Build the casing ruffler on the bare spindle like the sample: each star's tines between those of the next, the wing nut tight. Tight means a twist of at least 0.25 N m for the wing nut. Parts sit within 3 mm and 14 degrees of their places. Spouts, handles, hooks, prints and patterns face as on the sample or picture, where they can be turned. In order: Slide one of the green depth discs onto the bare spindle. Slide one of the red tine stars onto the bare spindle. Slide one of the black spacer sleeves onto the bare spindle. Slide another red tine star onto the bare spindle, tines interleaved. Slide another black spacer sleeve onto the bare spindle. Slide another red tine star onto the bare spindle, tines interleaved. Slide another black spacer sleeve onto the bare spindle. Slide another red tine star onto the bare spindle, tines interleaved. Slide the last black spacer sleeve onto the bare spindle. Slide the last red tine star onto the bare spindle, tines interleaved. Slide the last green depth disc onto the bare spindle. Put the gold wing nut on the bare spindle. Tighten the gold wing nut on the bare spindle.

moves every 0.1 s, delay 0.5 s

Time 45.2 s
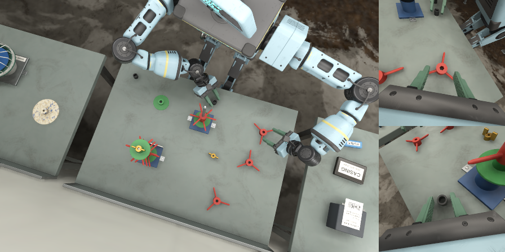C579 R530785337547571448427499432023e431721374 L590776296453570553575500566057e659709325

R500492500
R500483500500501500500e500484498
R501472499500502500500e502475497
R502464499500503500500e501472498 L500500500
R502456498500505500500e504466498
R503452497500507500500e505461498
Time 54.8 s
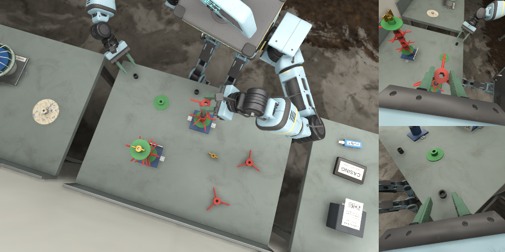C579 R426778377548571448426500432048e410714480 L510713315433571522531501595035e609718291

R504506496500500500460 L500512500
R502503498500501501460 L501513500
R501501500500500500470 L501515500
L500519500
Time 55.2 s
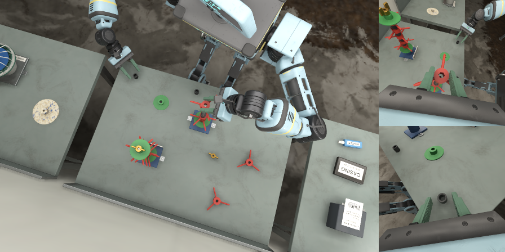C579 R429784374549570448427501432048e407717475 L510718315433571522531500595035e611721291

L500525500
L500530500
L500531500
L500529500
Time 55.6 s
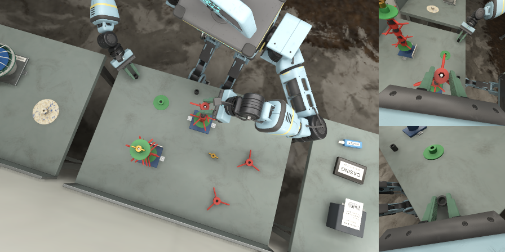C579 R431785373549570448427501432022e407717473 L510724315433571522531501595035e613724292

L500525500
L500521500e507506504
L500516500e505503503
L500512500
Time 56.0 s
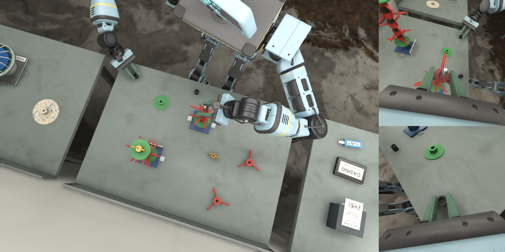C579 R430785373549570448427501432022e407717473 L510736315433571522531500595035e617730295

L500507500
L500503500
hold
L500500500500500500514
